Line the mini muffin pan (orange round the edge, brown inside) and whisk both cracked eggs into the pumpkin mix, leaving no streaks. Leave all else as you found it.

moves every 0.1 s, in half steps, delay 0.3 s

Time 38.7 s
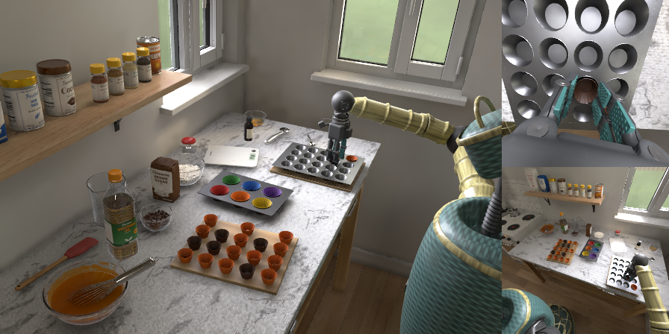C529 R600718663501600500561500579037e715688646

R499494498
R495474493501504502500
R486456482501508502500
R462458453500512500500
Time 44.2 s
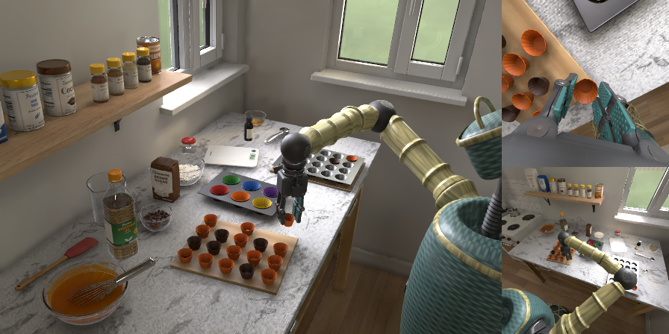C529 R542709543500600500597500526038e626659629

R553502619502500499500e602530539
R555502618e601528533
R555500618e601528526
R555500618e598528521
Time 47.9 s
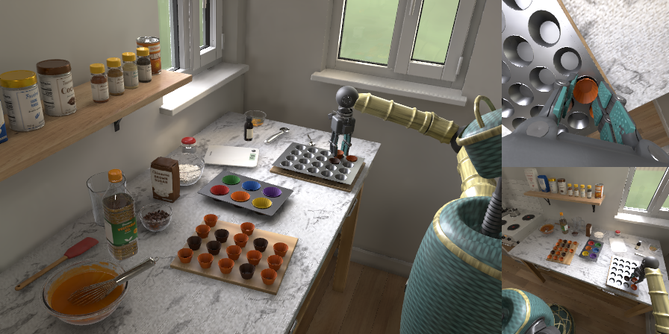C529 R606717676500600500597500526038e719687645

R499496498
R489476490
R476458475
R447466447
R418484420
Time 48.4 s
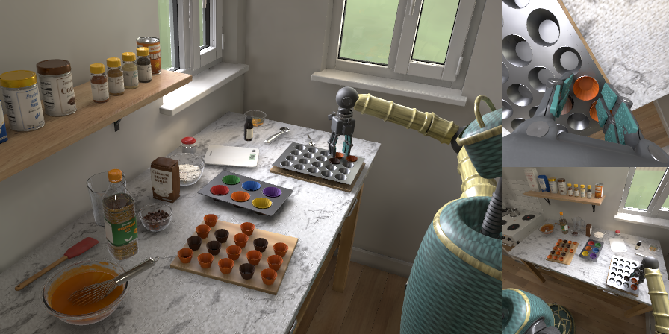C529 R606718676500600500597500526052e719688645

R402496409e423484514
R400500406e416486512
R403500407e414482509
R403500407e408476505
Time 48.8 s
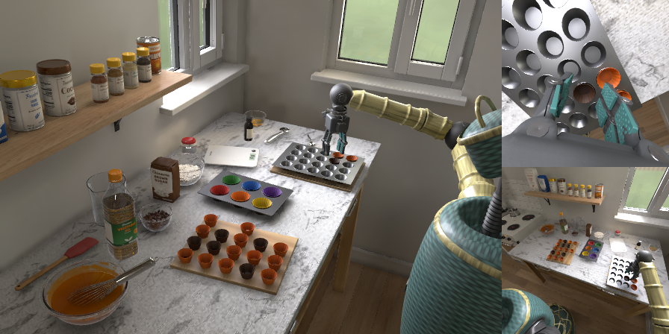C529 R595712665500600500597500526052e710683647

R400500406e405480502
R400498406e402484499
R403500407
R403500407
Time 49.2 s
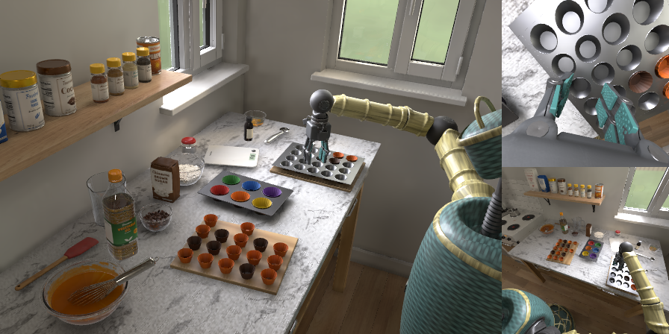C529 R574712645501600500597499526052e691679649

R401498408
R401498408e390484478
R403500407e390488473
R403500407e390488467
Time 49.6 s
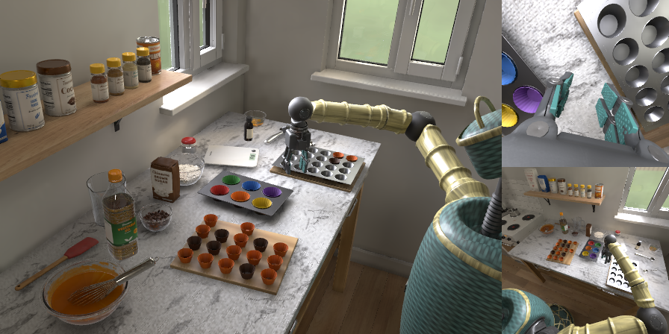C529 R553712624501600500597499526052e669675647

R403498407e392488462
R401498408
R401500408
R403500407
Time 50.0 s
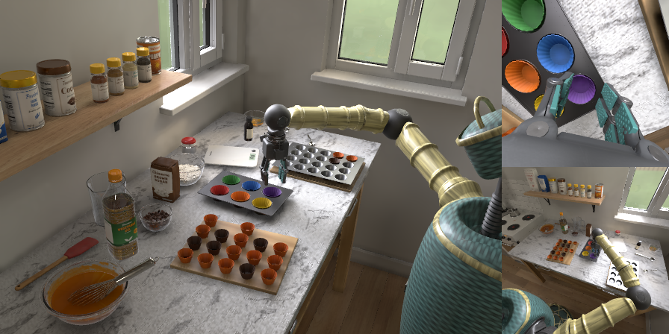C529 R531712604501600500597499526052e644671641

R403500407
R401500408e396496430
R402500409e400500425
R408502413e406504423
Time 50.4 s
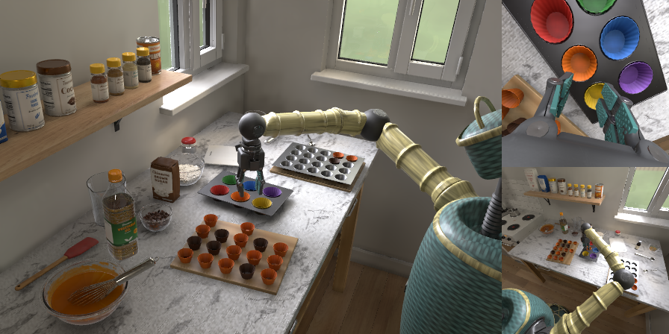C529 R510712583501600500597499526052e620668629

R426510430
R448518450
R473516479
R492510497
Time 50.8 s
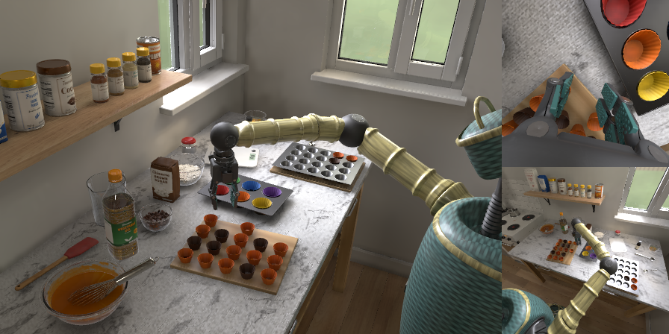C529 R489712563501600500597499526052e598667612

R501506502
hold
hold
hold
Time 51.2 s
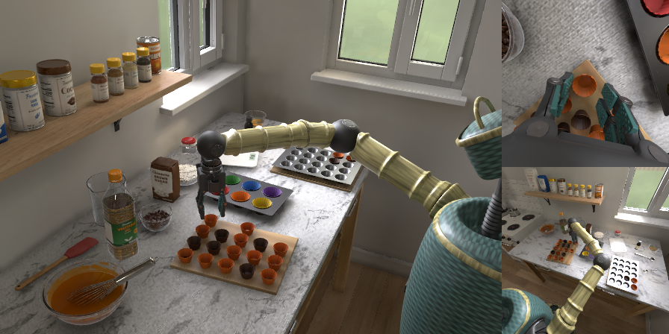C529 R482716556500600500597500526052e591669606

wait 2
R501500502
hold
R501502502
hold
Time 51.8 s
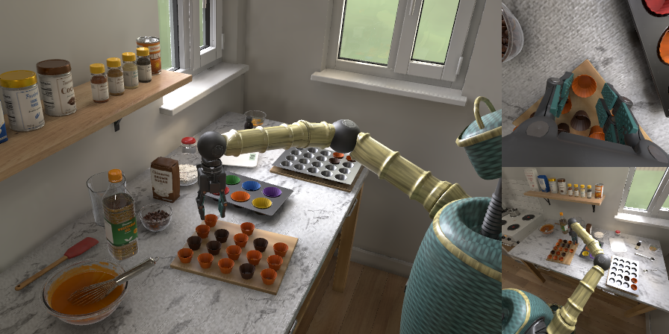C529 R482716557500600500597500526052e591669606

hold
hold
R497514497499500498500
R494528496
R496526495
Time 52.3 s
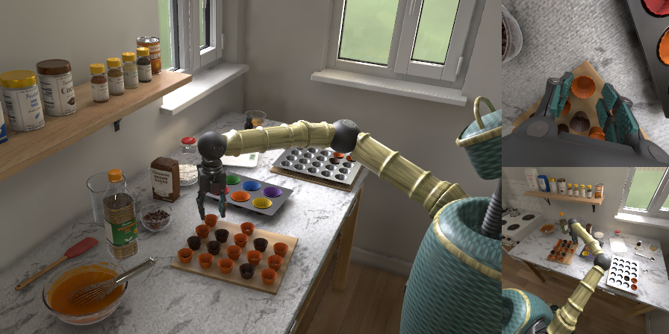C529 R482716557500600500597500526052e592669606

R499512498498500501485
R502502499
hold
hold
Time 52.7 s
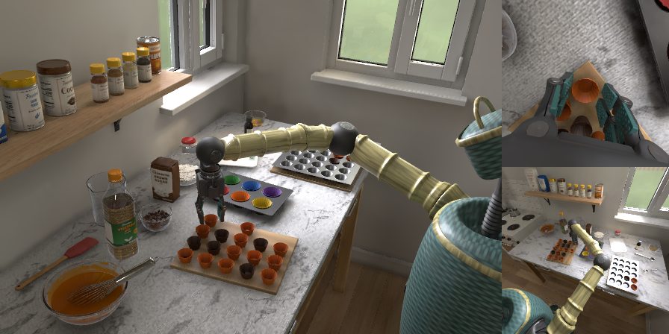C529 R482721556501600500597499526052e591671606

R500498500
R500476500
R504452505
R524440525501496502500
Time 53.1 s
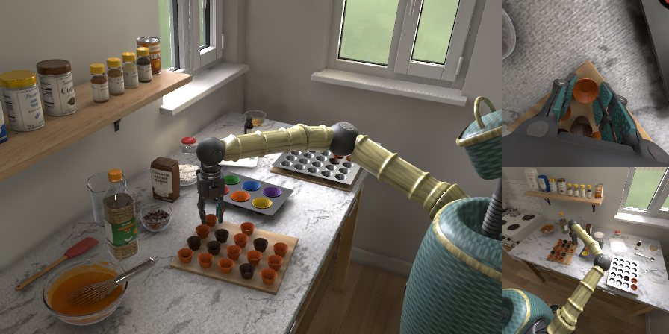C529 R482721556501600499597500526040e591672606

R547448549500494500500
R568468577500492500500
R580488590500490500500
R586500594499488498500
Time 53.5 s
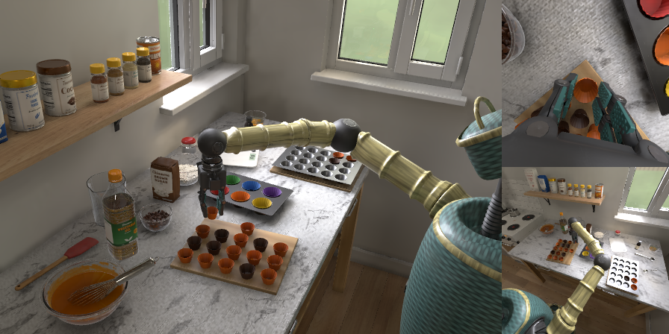C529 R484713558500600500596500527038e593668607

R586500594499488498500e590512568
R586500594502490499500e593516564
R586500594502490499500e593518558
R587502595499490498500e597514552
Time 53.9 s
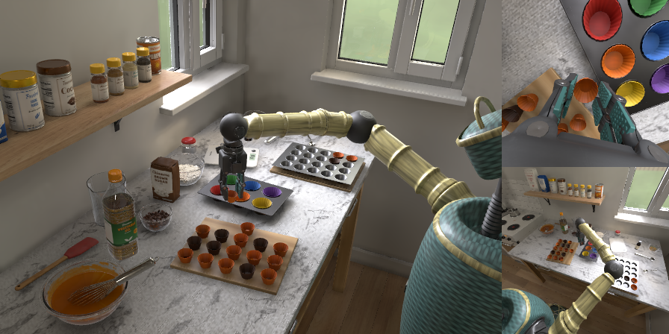C529 R500709577500600499594500534038e611666622

R587502595499490498500e596512546
R586500594499488498500e596516541
R586500594501488497500
R584500594501490497500
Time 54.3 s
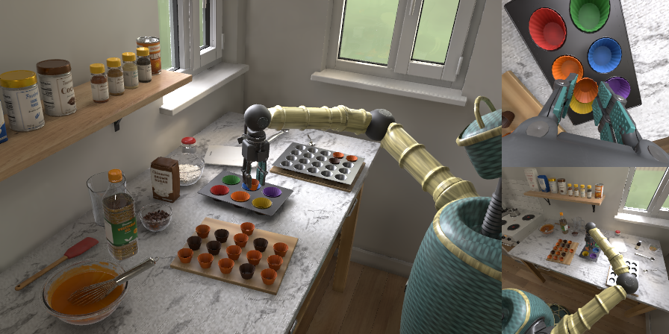C529 R518709598500600500591500541038e632670635

R584498594500490500500
R586500594500490500500e590520522
R586500594502490499500e590520518
R585500592501490497500e586516513
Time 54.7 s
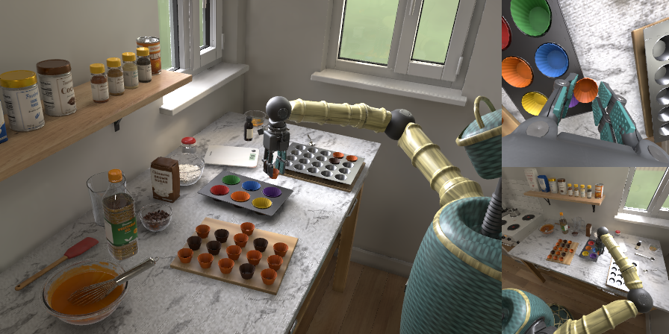C529 R537709619500600500588500548038e653673644

R585498592501490497500e585516509
R583498592502488499500e583516506
R584500594500488500500e580516503
R586498594499490498500e574518501
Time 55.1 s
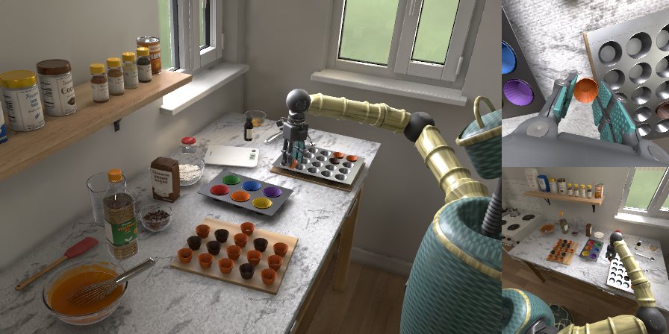C529 R556709640500600500583500555038e673677648

R585498592502490499500
R583500591502490499500
R578500586502490499500
R562510567502492499500
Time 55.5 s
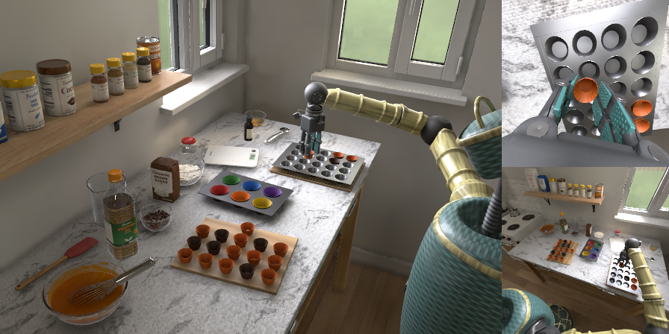C529 R575709661500600499578501562038e691680649

R541520545
R520518522501498497500
R504512505
hold
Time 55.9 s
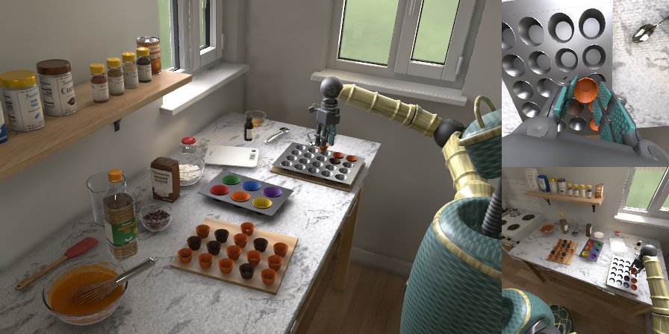C529 R591710679500600499574500568038e703683648

hold
hold
R499500498
hold
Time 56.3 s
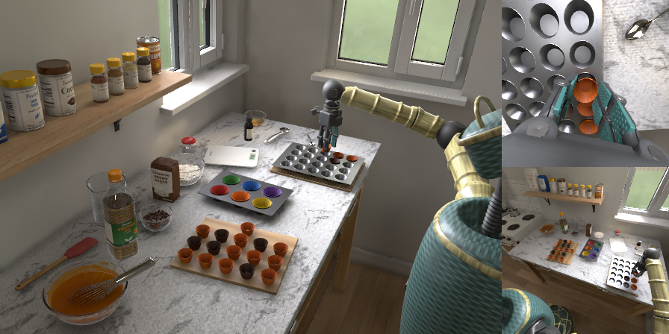C529 R594713682501600500573500568038e705684648

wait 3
R498498496
hold
hold
R499498498
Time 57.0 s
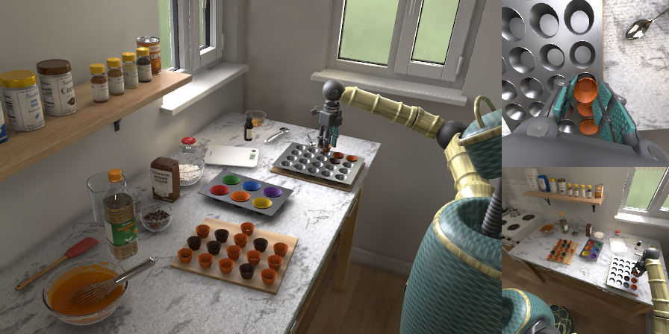C529 R594713682501600500573499568038e705684648

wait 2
R499514498
R499528498
R500526500
R500512500501500502514
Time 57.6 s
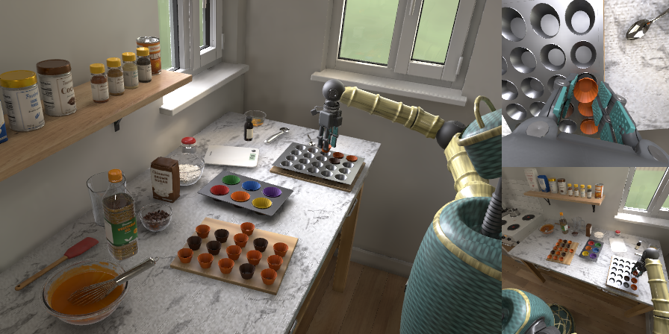C529 R593713682501600500573499568038e705684648

R501504497
hold
hold
R498496496
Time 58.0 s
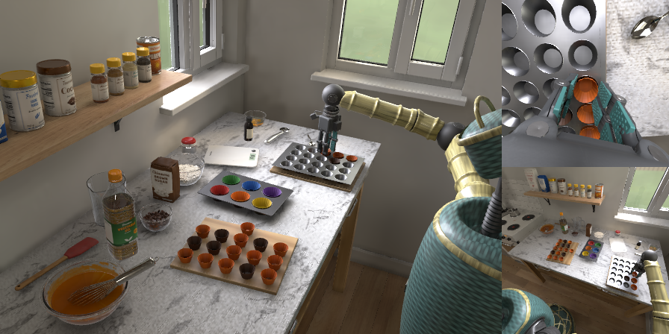C529 R593718682500600500573500568042e706685648

R494476487500498500500e492500501
R485458470500494500500
R469468433500492500500
R451486397500490500500
